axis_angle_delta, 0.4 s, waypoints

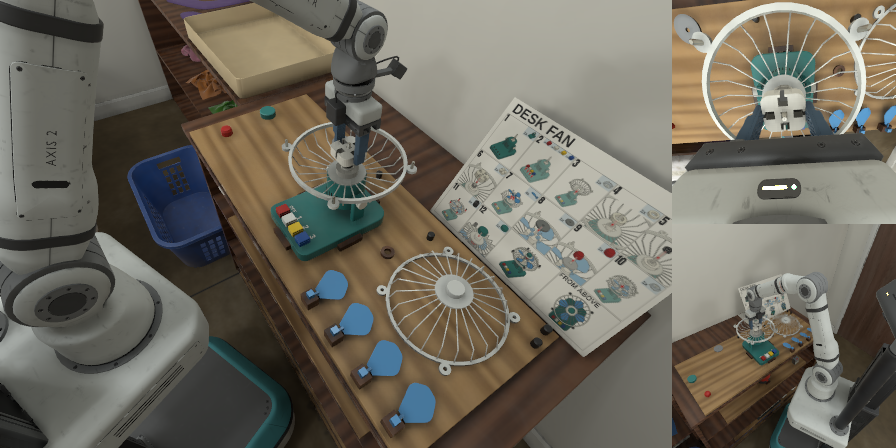R 543 -148 205, 0 0 -100, -38 -93 0, 57. Base. Camera 54 -438 674, 53 34 -78, 57 -82 3

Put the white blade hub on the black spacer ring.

position: 0.0 0.0 -1.4; rotation: 0.98 -0.01 0.19 0.1; gripper: 5.1
base: 0.0 0.0 0.0
